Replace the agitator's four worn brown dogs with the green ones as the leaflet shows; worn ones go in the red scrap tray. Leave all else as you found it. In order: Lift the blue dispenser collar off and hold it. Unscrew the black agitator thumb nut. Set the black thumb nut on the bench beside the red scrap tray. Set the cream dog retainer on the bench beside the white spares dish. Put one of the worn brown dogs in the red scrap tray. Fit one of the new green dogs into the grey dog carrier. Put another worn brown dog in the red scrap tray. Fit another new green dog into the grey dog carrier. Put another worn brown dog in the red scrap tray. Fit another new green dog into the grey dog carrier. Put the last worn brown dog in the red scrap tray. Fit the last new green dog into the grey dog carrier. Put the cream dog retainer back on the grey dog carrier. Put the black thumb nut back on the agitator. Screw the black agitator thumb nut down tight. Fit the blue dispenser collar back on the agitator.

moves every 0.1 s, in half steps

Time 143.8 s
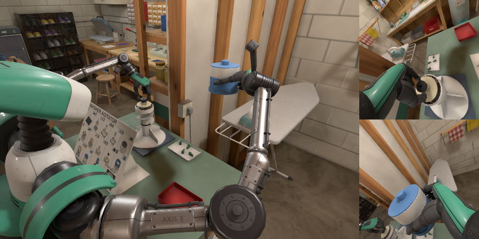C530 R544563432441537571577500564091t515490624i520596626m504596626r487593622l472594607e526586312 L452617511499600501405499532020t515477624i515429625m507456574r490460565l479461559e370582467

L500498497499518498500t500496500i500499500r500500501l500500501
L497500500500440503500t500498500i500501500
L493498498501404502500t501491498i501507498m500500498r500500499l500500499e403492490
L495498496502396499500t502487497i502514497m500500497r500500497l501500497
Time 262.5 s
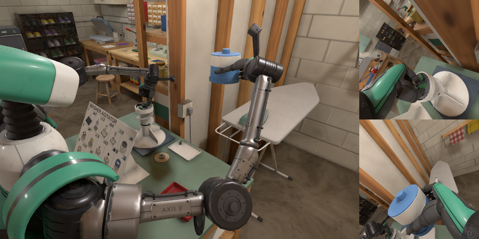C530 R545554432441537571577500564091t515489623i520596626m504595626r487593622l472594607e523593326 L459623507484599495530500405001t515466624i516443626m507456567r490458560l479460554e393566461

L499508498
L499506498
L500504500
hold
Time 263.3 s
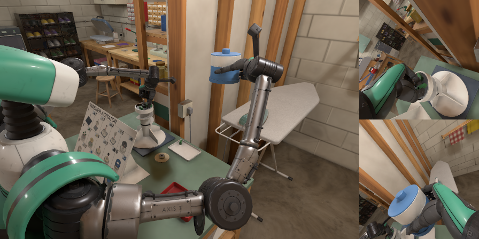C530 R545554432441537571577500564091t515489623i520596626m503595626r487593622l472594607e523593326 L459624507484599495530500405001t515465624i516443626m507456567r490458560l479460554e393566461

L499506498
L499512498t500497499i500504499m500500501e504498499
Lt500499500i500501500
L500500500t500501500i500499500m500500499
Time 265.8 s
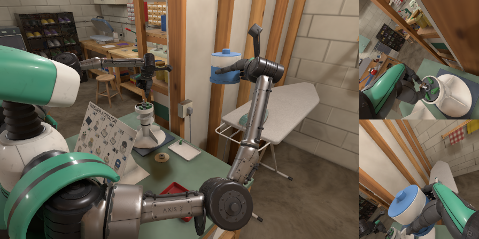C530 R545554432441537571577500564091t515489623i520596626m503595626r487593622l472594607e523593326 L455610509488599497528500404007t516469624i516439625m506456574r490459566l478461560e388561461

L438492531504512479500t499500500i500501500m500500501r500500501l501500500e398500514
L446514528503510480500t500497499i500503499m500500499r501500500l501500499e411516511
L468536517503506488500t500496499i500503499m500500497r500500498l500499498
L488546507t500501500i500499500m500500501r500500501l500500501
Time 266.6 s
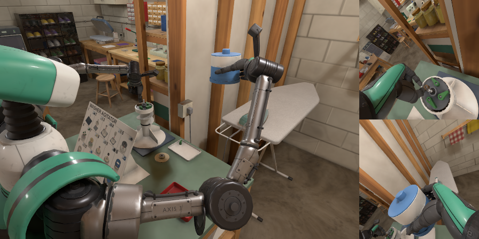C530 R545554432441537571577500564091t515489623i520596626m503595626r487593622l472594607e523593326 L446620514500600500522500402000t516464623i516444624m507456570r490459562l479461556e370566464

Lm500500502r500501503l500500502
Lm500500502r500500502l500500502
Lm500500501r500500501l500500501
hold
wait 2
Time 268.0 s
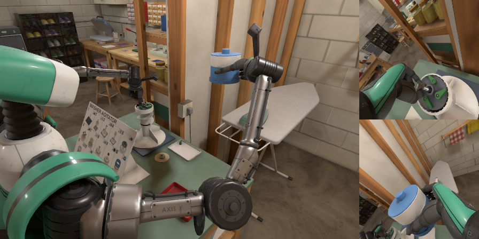C530 R545554432441537571577500564091t515489623i520596626m503595626r487593622l472594607e523593326 L446626514500600500522500403005t515468624i515439625m507457574r490460566l478461559e370568464

Lt500498500i500501500
Lt500495500i501503500
hold
Lt499496500i500503500
Lt500499500i500501500
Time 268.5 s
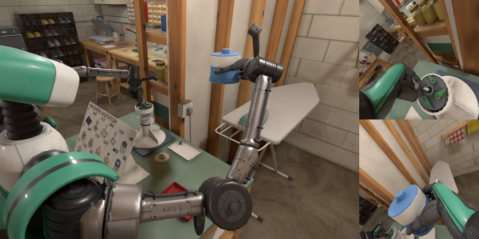C530 R545554432441537571577500564091t515489623i520596626m503595626r487593622l472594607e523593326 L446626514500600500522500402001t515465625i516441625m507457574r490460566l478461559e370568464

Lt500496498i500504498m500500498r500500498l501500499
Lt501496498m500500497r500500497l501500497
Lt501494498i501506498m500500497
Li501505499m500500497r500500497
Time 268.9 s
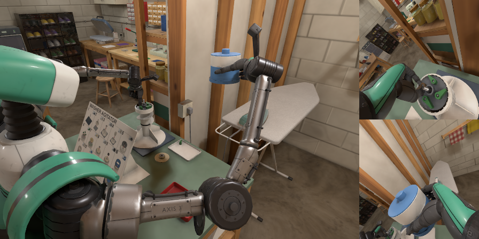C530 R545554432441537571577500564091t515489623i520596626m503595626r487593622l472594607e523593326 L446626514500600500522500402000t515464624i516441625m507457571r490460563l479461557e370568464

Lm500500497r500500497l500499498
Lm500500497
Lt501494499m500500497r500499498l500499498
L499488498i501506499r500499498
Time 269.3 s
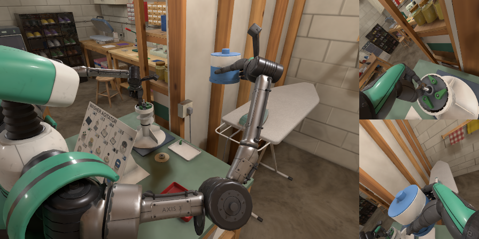C530 R545554432441537571577500564091t515489623i520596626m503595626r487593622l472594607e523593326 L446626514500600500522500402000t515464624i516441625m507456567r490459560l479460555e370568464

L499476498l500500498
L500466500m500499499r500499498e499484496
L500458500l500500499e501480494
L500446497t501494498m500499499
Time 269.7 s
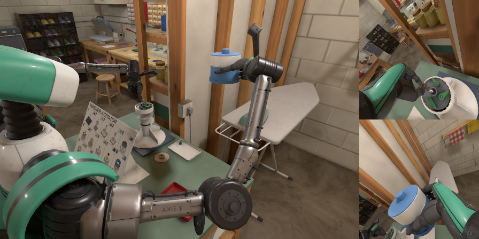C530 R545554432441537571577500564091t515489623i520596626m503595626r487593622l472594607e523593326 L446619514500600500522500402000t515464624i516441626m507456566r490458559l478460553e370565463

L502442489500502500500t501493498
L514462465502514499500i501507498m500500499
L525492439503528500500
L532512419506536501500r499499499l500499499e486496498
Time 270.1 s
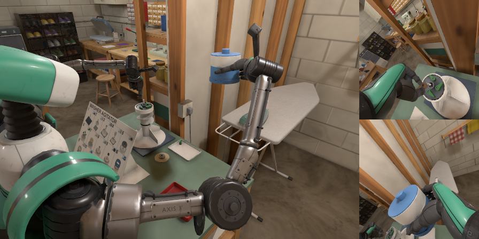C530 R545554432441537571577500564091t515489623i520596626m503595626r487593622l472594607e523593326 L450612505500600502508502400000t515463624i516441626m507455565r490458558l478460553e368563463

L538522407504538499500e492498499
L540528403504540499500e497500500
L540530403503542500500
L540530403503542500500
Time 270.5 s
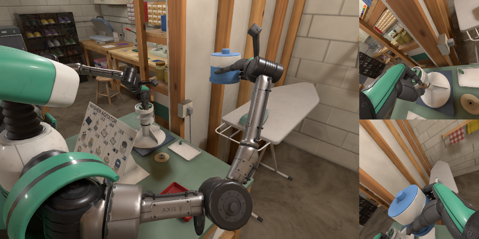C530 R545554432441537571577500564091t515489623i520596626m503595626r487593622l472594607e523593326 L458617487501600505481505402000t515464624i516442626m507455565r489457557l478459552e367563463

L539530401504540499500
L540530403504540499500e523498500
L540528403504540499500e529492498
L538528404503540500500
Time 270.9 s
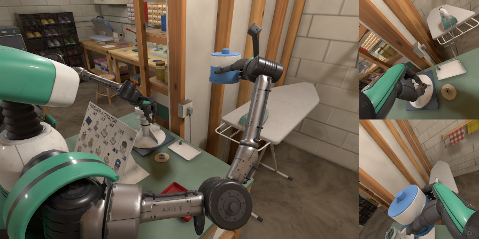C530 R545554432441537571577500564091t515489623i520596626m503595626r487593622l472594607e523593326 L468625463503600509450509414000t515464624i516442626m507455565r489457557l478459552e373563463

L538530404503542500500
L540530403504542499500
L540528403504540499500e552498493
L540528403504540499500e556498491
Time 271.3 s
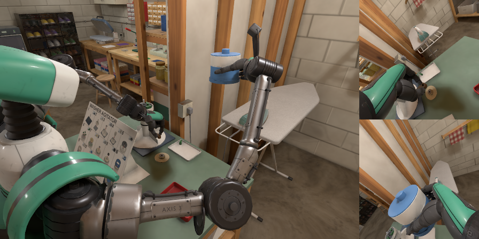C530 R544554432441537571577500564091t515489623i520596626m503595626r487593622l472594607e523593326 L478631442506599511426512434000t515464624i516442626m507455565r489457557l478459552e383563462

L537528403504540499500e557504490
L538528404504540499500e559504486
L539530406504542499500e563506481
L538536407504542499500e563514481
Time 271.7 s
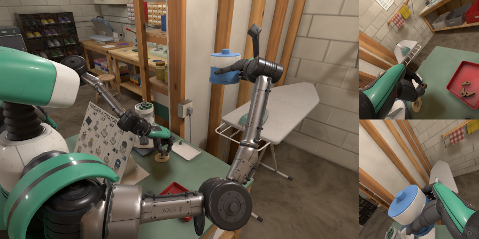C530 R545554432441537571577500564091t515489623i520596626m503595626r487593622l472594607e523594326 L487638421509599513409514461000t515464624i516442626m507455565r489457557l478459552e397564459

L537538410503542498500e560520480
L535550414503542498500e558532481
Re500502500 L532562419502540496500e556540481
L531568427502540496500
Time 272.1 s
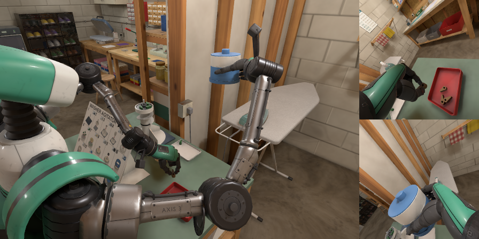C530 R545554432441537571577500564091t515489623i520596626m503595626r487593622l472594607e523593326 L495650402515598511402516491000t515464624i516442626m507455565r489457557l478459552e410570454

L528570437502540496500
L522568449499534496500
L514560462499524496500
L508546481500512497500e506554501
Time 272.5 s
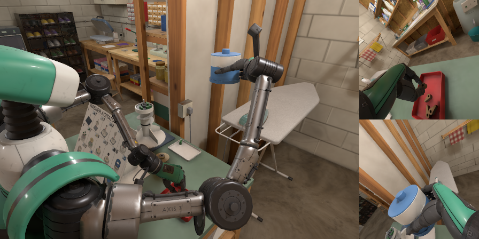C530 R545554432441537571577500564091t515489623i520596626m503595626r487593622l472594607e523593326 L499663392518598508402517512000t515464624i516442626m507455565r489457557l478459552e418580451

L505534494e500548503
L503518500
hold
L498500501
hold
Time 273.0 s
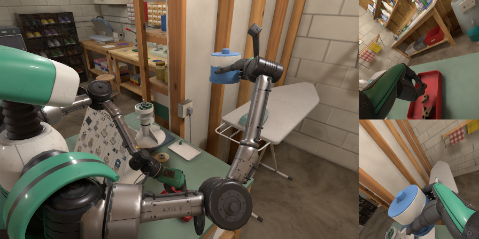C530 R545554432441537571577500564091t515489623i520596626m503595626r487593622l472594607e523593326 L500667392519598508403518514000t515464624i516442626m507455565r489457557l478459552e418587451

hold
hold
L501514502t502494498i500507497m500500499
L502528503e496534501
L501536502e491550502
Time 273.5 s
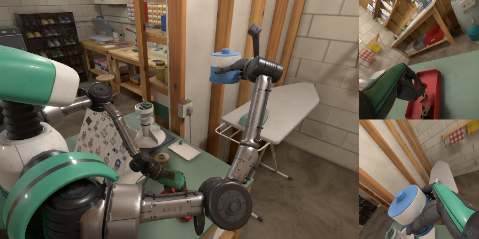C530 R545554432441537571577500564091t515489623i520596626m503595626r487593622l472594607e523593326 L500670392519598508403518514000t516464624i516442625m507455565r489457557l478459552e418590451

L501536502e493544500
L500534500e498532497
L499526498t501494499i501505499e500520497
L499514498t500498500i500502500
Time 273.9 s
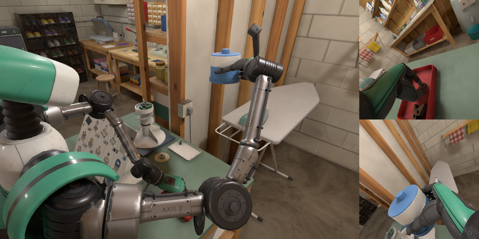C530 R545554432441537571577500564091t515489623i520596626m503595626r487593622l472594607e523593326 L500678392519598508403518513000t516464624i516442625m507455564r489457557l478459552e417597450

Lt500501500i500499500
Lt500502500
Lt500502499i500498499
Lt500502500i499497500
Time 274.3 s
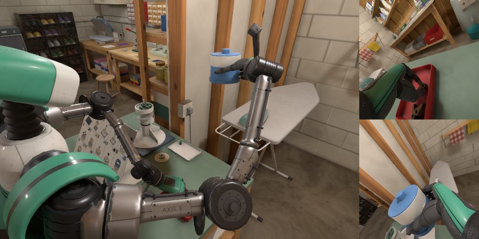C530 R545554432441537571577500564091t515489623i520596626m503595626r487593622l472594607e523593326 L500678392519598508403518513003t516466625i516441625m507455564r489457557l478459552e417598450

Lt500503500
Lt500503500m500500502r500500502l500500502
Li500499500m500499504
Lt499501500i500499500m499500505r501503504l501502504
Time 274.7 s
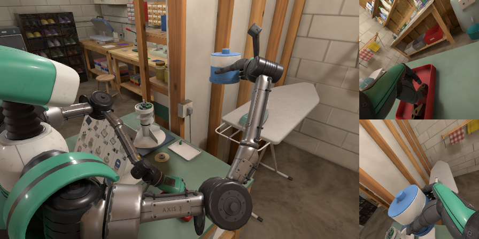C530 R545554432441537571577500564091t515489623i520596626m503595626r487593622l472594607e523593326 L500678392519598508403518513008t516469624i515438625m507455566r490458559l478459553e417598450

Lt499501500i500499500m499499504r500501503l500501503
Lm500502505
Lm500502504r500500502l500500502
L500496500m500501504r500500502
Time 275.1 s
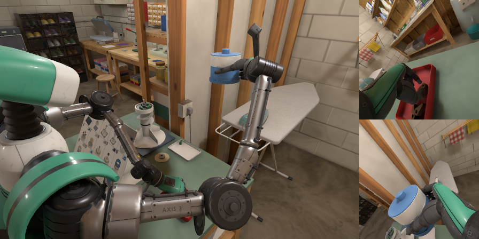C530 R545554432441537571577500564091t515489623i520596626m503595626r487593622l472594607e523593326 L500678392519598508403518513008t515470624i515437625m507457572r490459562l478460557e417598450

L500484500r500500502l501500502
L498468501r500500502
L500454503r500500502l501500501
L500446510500498500500t500502500i500498500e496458508
